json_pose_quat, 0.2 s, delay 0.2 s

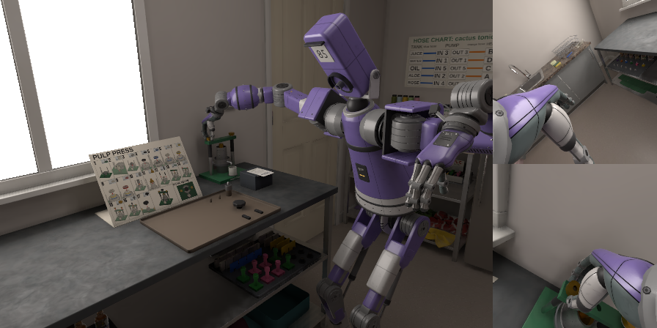R 323 -767 221, 1 0 -100, 21 -98 0, 24, tips 13 27 124, 24 64 125, 6 66 125, -10 40 62. L 330 453 321, 0 0 -100, -100 -9 0, 96, tips 15 12 123, 21 -106 124, 4 -106 125, -13 -107 122. Base. Camera 980 881 611, -45 -85 -29, -88 47 -3
{"right": {"position": [0.323, -0.767, 0.221], "rotation": [0.002, 0.994, 0.107, 0.002], "gripper": 0.024, "thumb": [0.013, 0.027, 0.124], "index": [0.024, 0.064, 0.125], "middle": [0.006, 0.066, 0.125], "ring": [-0.010, 0.040, 0.062]}, "left": {"position": [0.330, 0.453, 0.321], "rotation": [0.001, 0.737, -0.676, 0.000], "gripper": 0.096, "thumb": [0.015, 0.012, 0.123], "index": [0.021, -0.106, 0.124], "middle": [0.004, -0.106, 0.125], "ring": [-0.013, -0.107, 0.122]}, "base": [0.000, 0.000, 0.000]}

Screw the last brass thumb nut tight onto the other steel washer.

{"right": {"position": [0.322, -0.768, 0.222], "rotation": [0.002, 0.997, 0.076, 0.002], "gripper": 0.009, "thumb": [0.018, 0.047, 0.118], "index": [0.022, 0.056, 0.123], "middle": [0.006, 0.055, 0.121], "ring": [-0.010, 0.041, 0.057]}, "left": {"position": [0.329, 0.452, 0.321]}, "base": [0.000, 0.000, -0.001]}
